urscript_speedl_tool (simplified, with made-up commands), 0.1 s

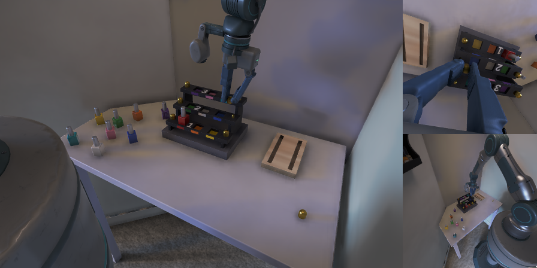R 72 317 611, -8 100 4, -87 -9 48, 14. Camera 475, -1 59 81, 100 1 0

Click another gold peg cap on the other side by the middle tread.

speedl(in_tool([-0.006, -0.038, 0.069, 0.00, 0.00, 0.00]), a=5)
rq_move(255)
